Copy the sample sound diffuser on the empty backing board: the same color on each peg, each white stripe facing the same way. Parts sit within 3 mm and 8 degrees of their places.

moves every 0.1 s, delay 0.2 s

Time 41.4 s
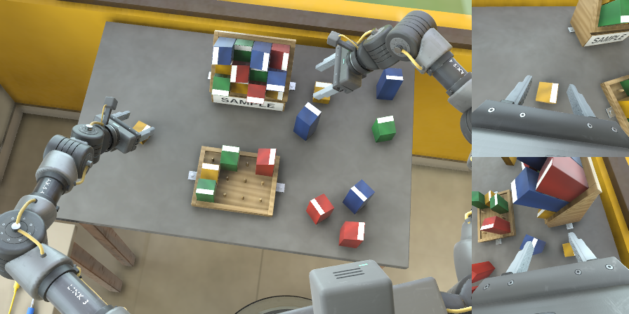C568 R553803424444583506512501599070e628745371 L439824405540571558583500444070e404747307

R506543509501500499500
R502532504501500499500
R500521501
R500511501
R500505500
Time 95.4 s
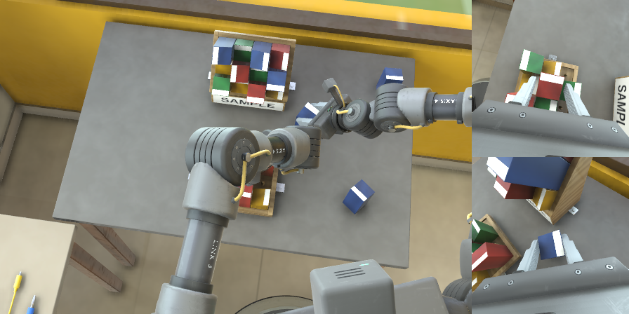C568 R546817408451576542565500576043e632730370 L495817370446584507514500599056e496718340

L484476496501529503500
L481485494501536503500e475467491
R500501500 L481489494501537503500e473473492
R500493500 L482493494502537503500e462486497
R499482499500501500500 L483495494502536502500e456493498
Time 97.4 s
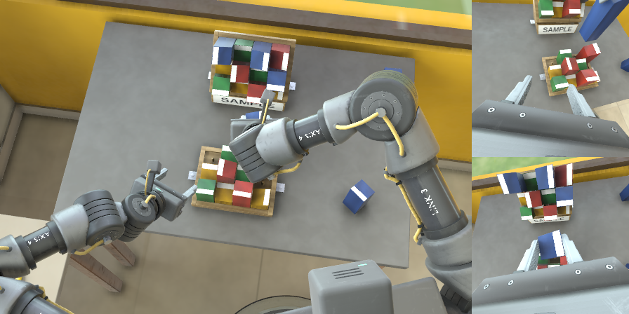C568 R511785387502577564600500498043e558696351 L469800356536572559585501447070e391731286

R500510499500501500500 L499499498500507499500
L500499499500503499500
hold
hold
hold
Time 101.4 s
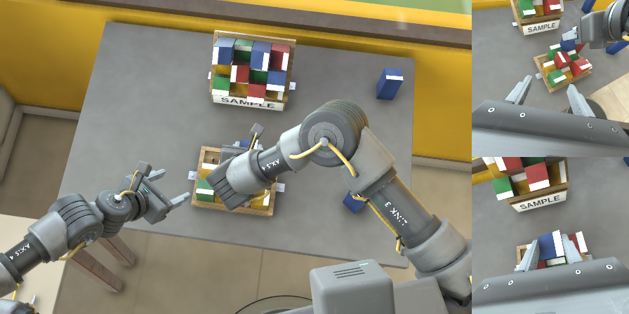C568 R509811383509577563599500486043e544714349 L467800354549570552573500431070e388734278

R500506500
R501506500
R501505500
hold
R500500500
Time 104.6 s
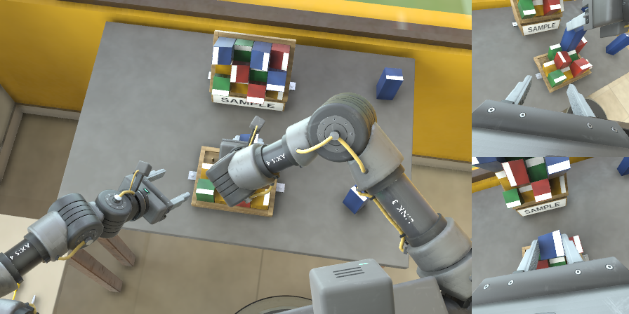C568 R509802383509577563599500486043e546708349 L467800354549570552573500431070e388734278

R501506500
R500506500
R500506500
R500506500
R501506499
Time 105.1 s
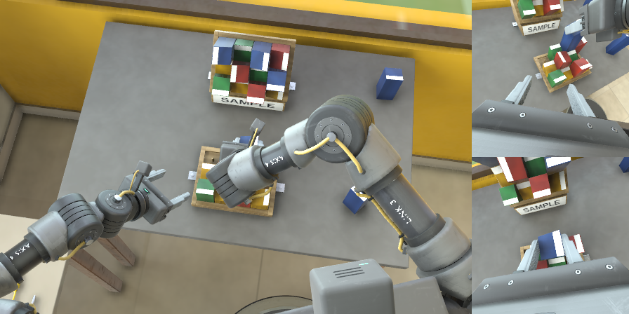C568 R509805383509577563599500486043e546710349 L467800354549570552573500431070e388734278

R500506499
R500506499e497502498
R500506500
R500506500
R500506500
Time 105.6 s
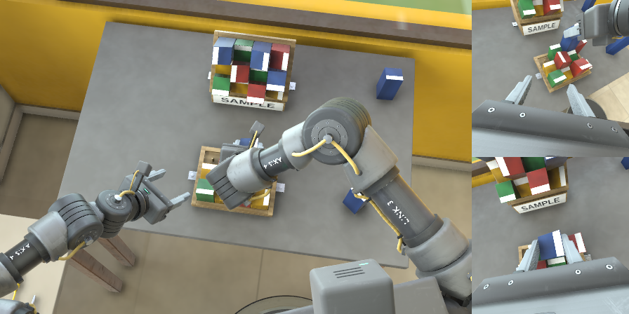C568 R509808383509577563599500486043e545712349 L467800354549570552573500431070e388734278

R500506500
R501506500
R501506500
R500506500
R500506500
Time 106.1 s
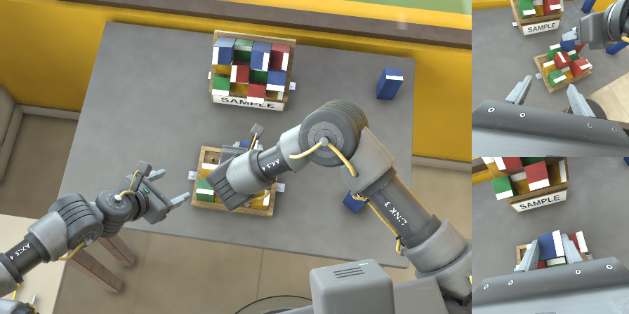C568 R509811383509577563599500486043e544715349 L467800354549570552573500431070e388734278

R500506499
R501505499
hold
hold
hold
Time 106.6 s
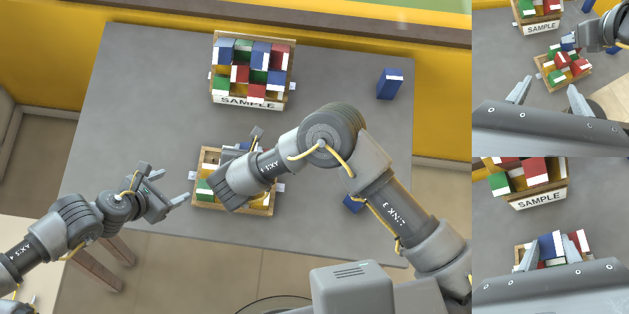C568 R509814383508577563599500486043e543717350 L467800354549570552573500431070e388734278

R500500500500500500500
hold
hold
hold
R500500501500500500513
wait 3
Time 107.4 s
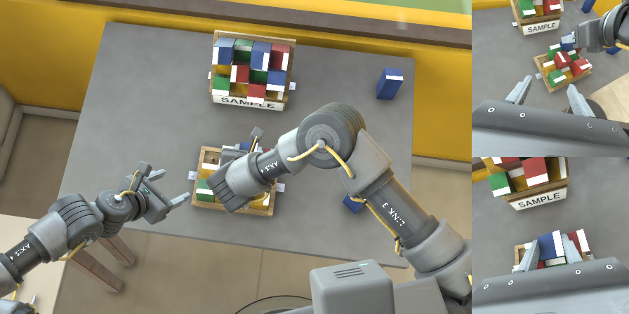C568 R509814382508577564599500486049e543717349 L467800354549570552573500431070e388734278

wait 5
R501494499 L507500500
R501485500 L516501500
R507475504500496500500 L528501500
R516469511500492500514 L539502501500501500500
R531472521500484500500 L549502501
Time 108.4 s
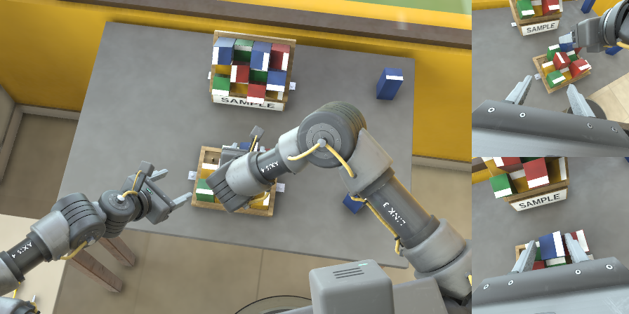C568 R509812382508577564599500486056e544715349 L469800354549570552573500431070e388734280

R546480529501477500500e577476536 L556503502e529498553
R556489535501472500500e603489543 L559503501500501500500
R559496536501470501500e619500538 L559503502
R559501536501470501500e630510527 L559503501500501501500
R558502534502470501500e633518512 L558502501500501501500
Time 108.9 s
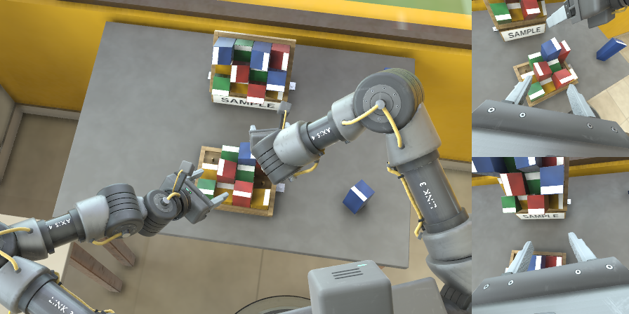C568 R524800393490576564599500515070e571704362 L491801355550570551572500430070e399733302

R558504533502470501500 L557503500
R558505534502470501500e623541484 L557503501500501500500
R559506534501469502500e611553474 L558503501500501500500
R560506534501469502500e586549471 L558503501500502500500
R561506534501469502500 L558503501
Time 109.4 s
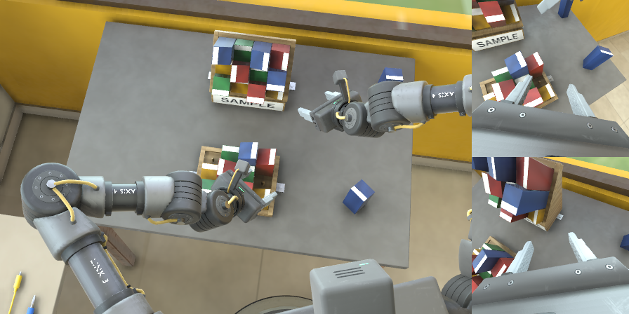C568 R552802409461575554580500559070e631713367 L519803356550570550571500429070e424732326

R560505533502469502500 L557503500
R557505531502470502500 L557503501500501500500e565496518
R555506530501472502500e498514503 L557502501
R550505526500475502500 L558502501500501500500
R542504521500479501500 L557503501500501500500
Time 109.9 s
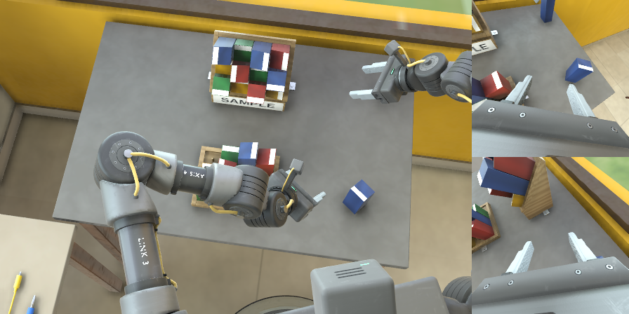C568 R580805425437573529541500591070e657728358 L547804357551570549569500428070e455730340

R530502515500484501500 L552503501
R520501511500489500500 L545502500500501500500
R511500506500494500500 L533501499
L523500499
R501500500 L512500500
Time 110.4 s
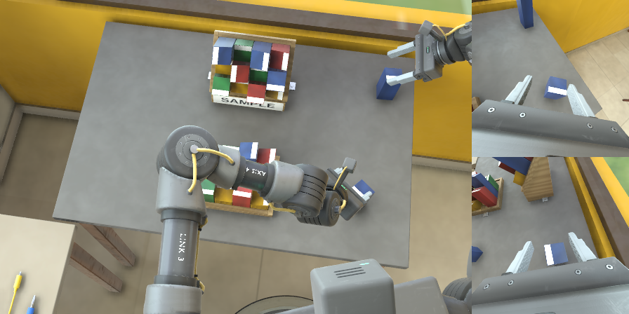C568 R599806435430571507510500599070e648733363 L573806358552571548568500427070e481732343

L505500500
hold
hold
hold
L499507499
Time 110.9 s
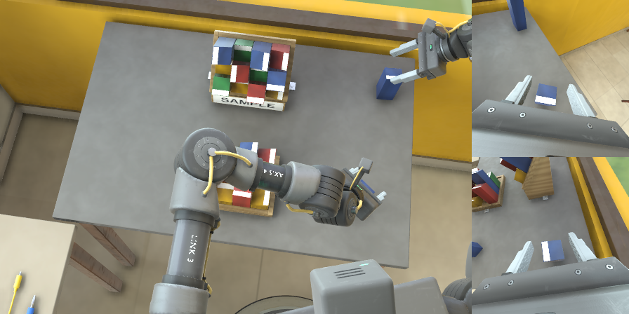C568 R600806436430571506508500600070e646734364 L580806358552571548568500426070e488733343

L499515499500501500500
L498522499
L498524500500500500491e499517501
L499521500e500514501
L500515500
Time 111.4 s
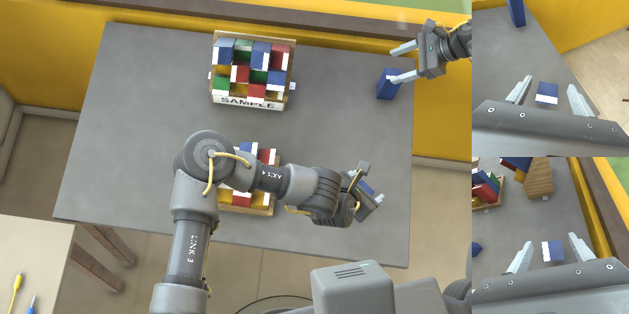C568 R600806436430571506508500600070e646734364 L580811358552571548567500426070e487736343

L500508500
hold
hold
L500500499500500499465
hold
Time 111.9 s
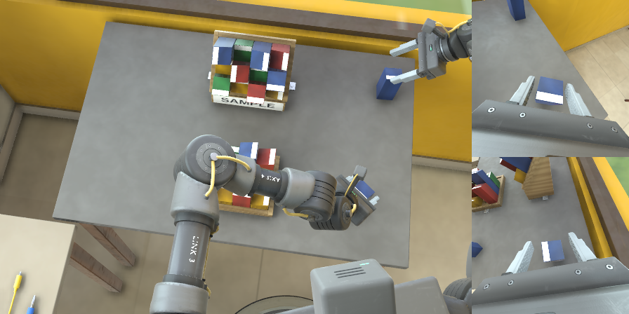C568 R600806436430571506508500600070e646734364 L579817358552571548567500426061e487741343

hold
hold
L500499500
L499491500
L496480501499499500500
L487468502500496500500
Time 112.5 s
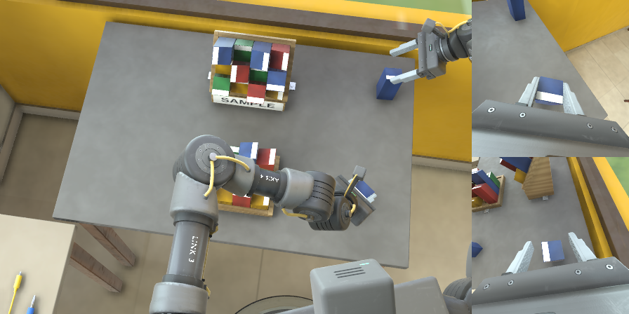C568 R600806436430571506508500600070e646734364 L579817358553570548567500426043e487741343

L477461504500492500500
L466458506500488500500
L457458509500485500500e487453496
L451459510500483501500
L447461511500482501500
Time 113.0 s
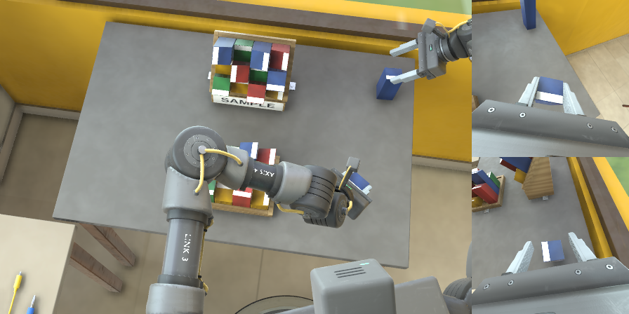C568 R600806436430571506508500600070e646734364 L572803359548571552574499432043e483729343

L445464511500481501500
L442468511501480500500
L440475511501479500500e485456485
L439485511500478500500e489457483
L444504510500480501500e497470488
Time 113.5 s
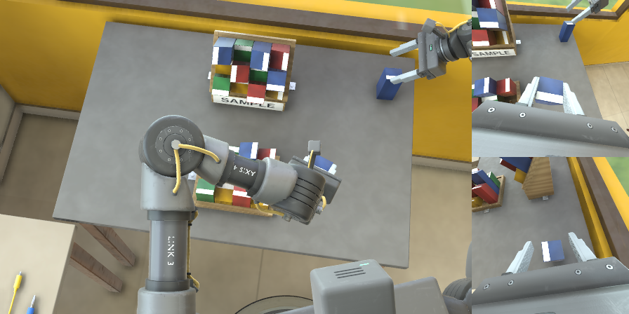C568 R600806436430571506508500600070e646734364 L547785364531571564590499456043e474708339

L452523508500483501500e505490496
L467535505500489501500e509511505
L482536503500494500500e507523510
L494530501e508523509
L498520500500499500500e506515506
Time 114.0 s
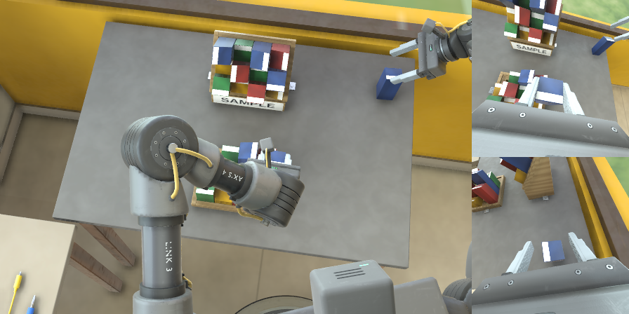C568 R600806436430571506508500600070e646734364 L524787367513570570598500483043e473698335

L499509499e503508503
hold
hold
L500500500
hold
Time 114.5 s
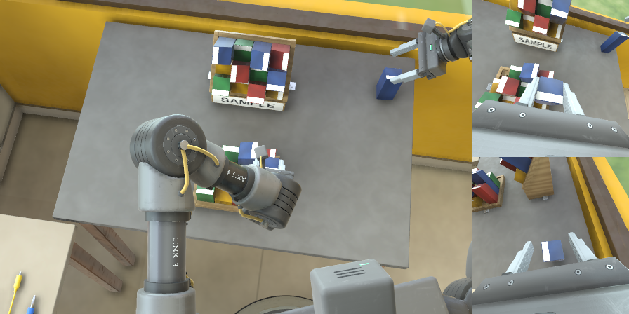C568 R600806436430571506508500600070e646734364 L521798368510570570599500486043e474705338

L500501500
L499503501
L497504502
L497505503
L497505504500499500500
L497505504
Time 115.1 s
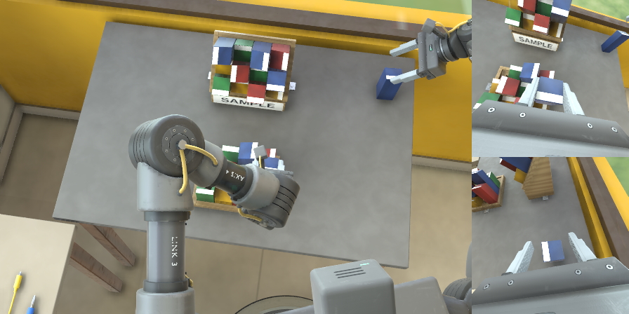C568 R600806436430571506508500600070e646734364 L520799368510571570599500486043e474707338

L497504503
L498504502
L498505502
L499505502
L500506501
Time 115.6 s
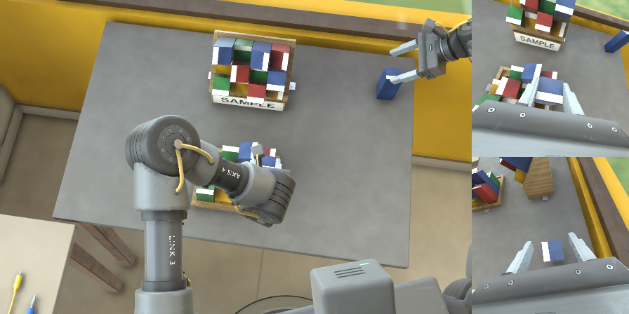C568 R600806436430571506508500600070e646734364 L519802370509571570599500487043e472709339

L500506500
L500506499
L500506499
L500506499
L500506500
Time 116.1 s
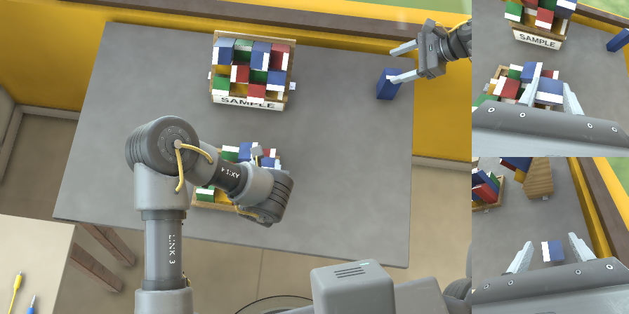C568 R600806436430571506508500600070e646734364 L519805370510571570599500487043e471712340

L500506500
L500506500
L500506499
L500506499
L500506499
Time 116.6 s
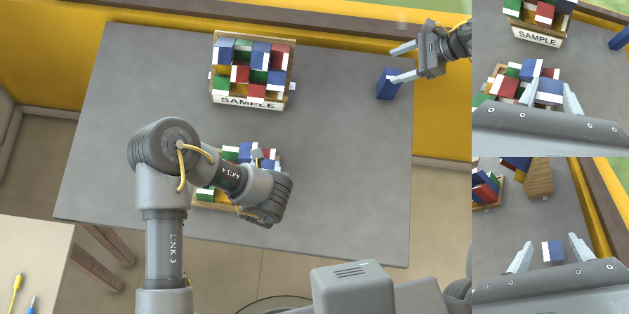C568 R600806436430571506508500600070e646734364 L519808370509571570599500487043e471715341

L499506500
L499506500
L499506500
L500506500
L500506499
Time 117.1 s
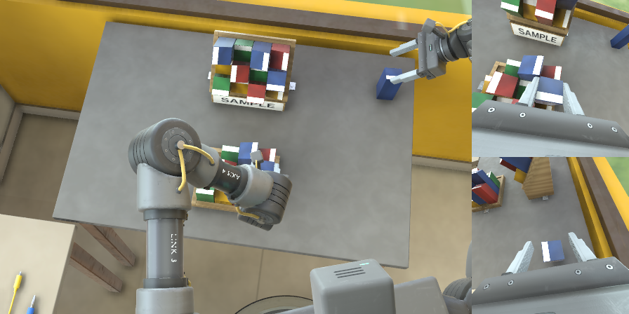C568 R600806436430571506508500600070e646734364 L519811370509571570599500487043e471718341

L500506499
L500506500
L500505500
L500503500
hold
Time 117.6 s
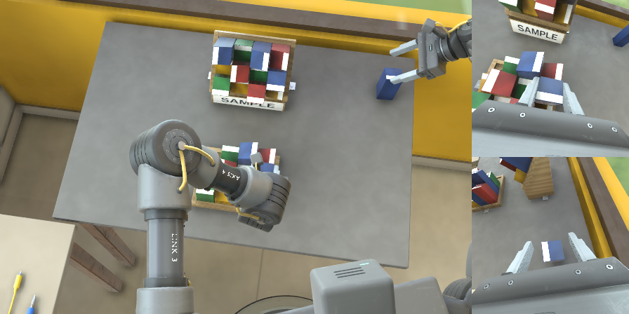C568 R600806436430571506508500600070e646734364 L519814370509571570599500487043e471721342

hold
L500500500
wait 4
R500509499 L500500500500500500513
R500518499
R500528499
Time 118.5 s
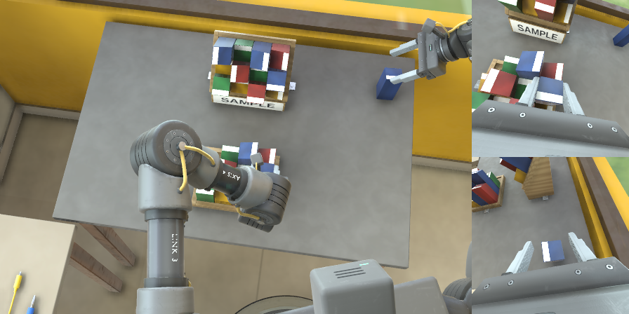C568 R600806436430571506508500600070e646734364 L519814370509571570599500487043e471722342

R500530500500500501491
R500526500
R500519500500500500460 L499499500
R500509500500500500465 L499492499
L500483499
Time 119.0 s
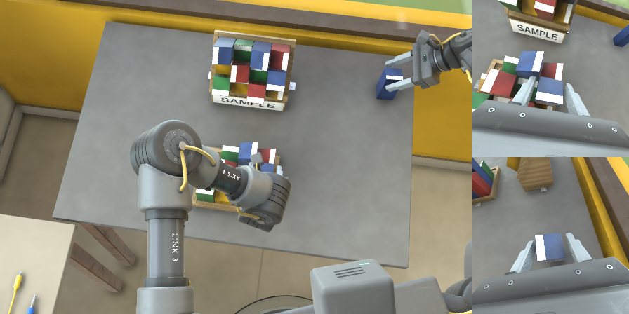C568 R600819436429570505508500600054e644742365 L519814371509571570599500487056e472722342

L499470500
L497463499499502500514
L486463497499507500500
L474471493500513500500
L464483490500518500500
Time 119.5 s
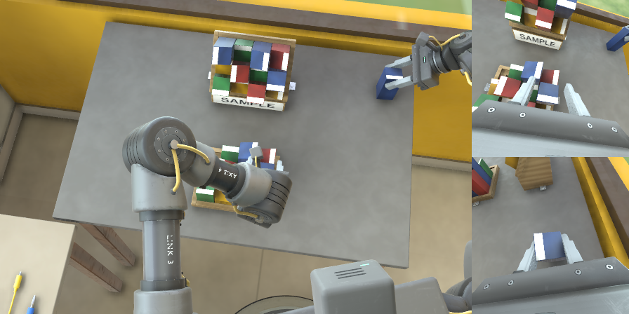C568 R600820436429570505507500600043e643744365 L518803370511571570599500485065e470713340

R499501500 L462493489500519500500
R499494500500501499500 L462501488500520500500e394538457
R498484500 L463504488500520500500e404541447
R497469501500504500500 L462505488501520499500e415542441
R494457501500506500500 L462506487501519499500
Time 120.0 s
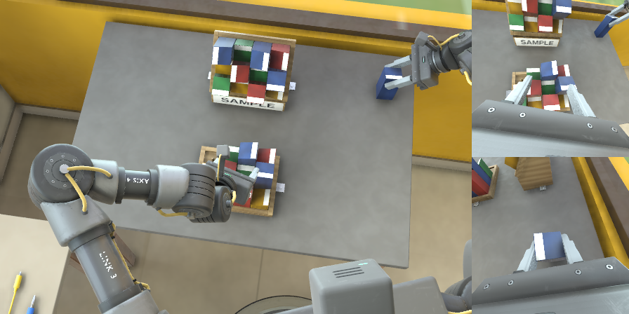C568 R600819436430571505508500600043e644743365 L504797365527571565592500461070e429717328

R489449501500510500500 L466506488501517499500
R486446502500513500500 L472505489501515499500
R483445503500516500500 L480504493500511499500
R482445504500518500500 L487503495500507500500
R480446504500519501500 L493502498
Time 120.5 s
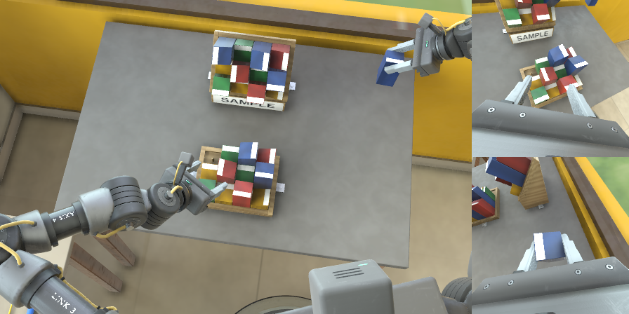C568 R595798437431571516523500597043e651729361 L486799359546570554576501434070e399731301

R480447504500519501500 L497501499500501500500
R480448504500519500500
R480448504500519500500
R481452503500518500500
R483457502500516500500
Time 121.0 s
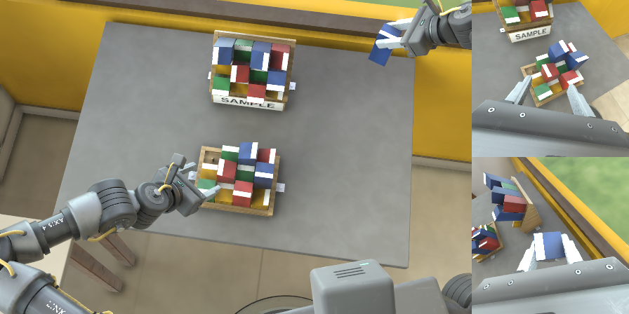C568 R586772439440571537552500585043e656716356 L484800359549570552573500431070e396733296

R487465502500513500500
R490474502500510500500
R495486501
R498495500500502500500
hold
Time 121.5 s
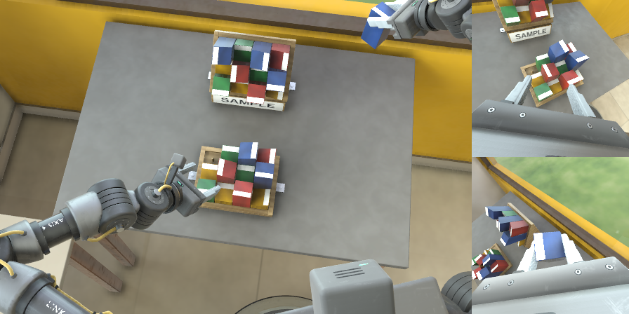C568 R579755440450571550570500571043e652706355 L484800359549570552573500431070e396733296

hold
hold
R500499500 B497500504
B489500516
B476499533
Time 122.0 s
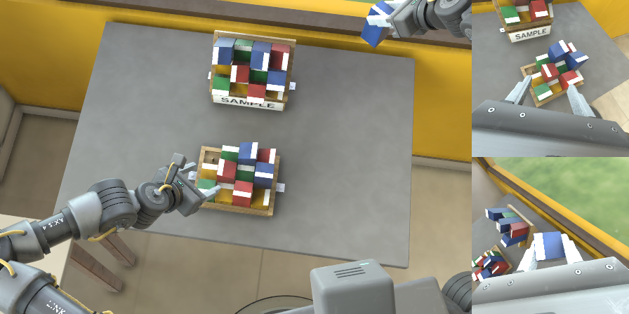C568 R579755440450571550571500571043e652705355 L484800359549570552573500431070e396733296

R498497496 L498498496 B464498550
R496495494 B455498561
B450497568
B447497572
L501500500 B449497571
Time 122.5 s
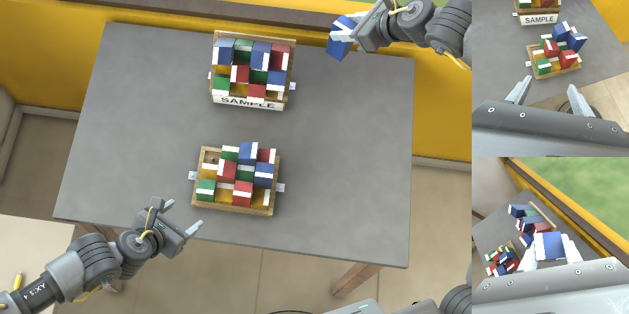C568 R554754427443571542559500581043e641705355 L472800332541570559582500443070e394733263

B454497562
B461498553
B472499536
R501501502 L501501503 B485499519
R502503504
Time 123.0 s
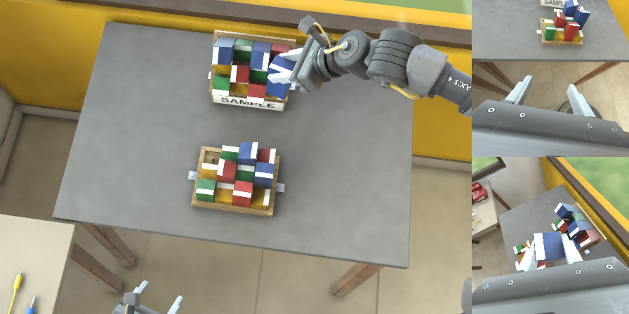C568 R521754402435571528539500592043e621705352 L463800291526570567593500463070e403733204

R502503505
hold
hold
hold
hold
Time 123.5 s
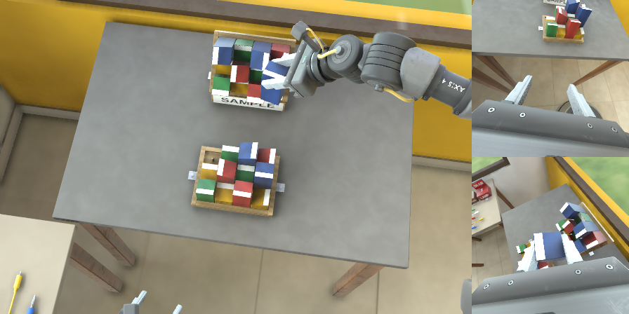C568 R519755401434571526537500593043e619705350 L463800289525570567594500465070e406733196

L500500501
hold
hold
hold
R499499499500501500500
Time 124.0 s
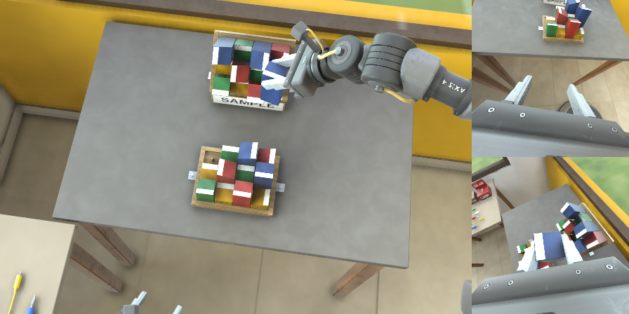C568 R519755401434571526537500593043e619705350 L463800288525570567594500465070e406733196

R495503499500505500500
R490507498500510500500
R483512496500517500500
R478516494500524500500
R471521492500531500500
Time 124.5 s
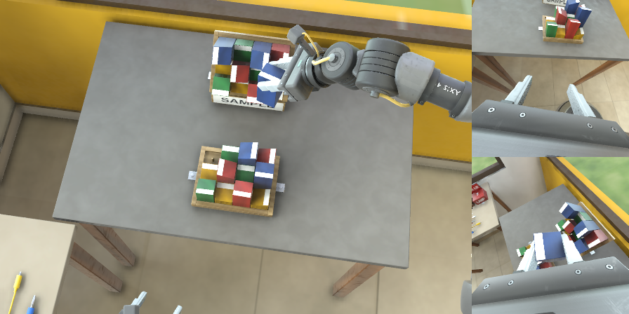C568 R517756400437571532545500589043e617705351 L463800288525570567594500465070e406733196

R467525490501535500500
R464528489500538499500
R464530489500539499500e403500484
R465531488500540500500
R467533487501539500500
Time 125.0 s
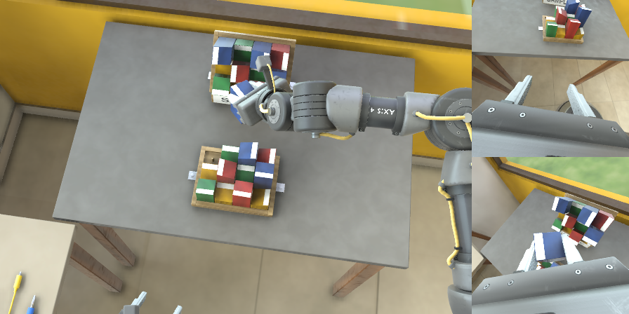C568 R503768396462571559584501554043e593705351 L463800288525570567594500465070e406733196

R471534487501534499500e405528460
R474536488501531499500
R479537490501526500500
R486546491500518500500
R493550495500510500500
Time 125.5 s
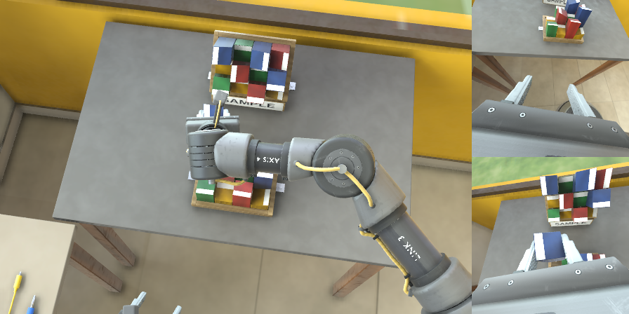C568 R488784390500571571600500500043e548714335 L463800288525570567594500465070e406733196

R499548499
R500539500
R501525501
R500515499
hold
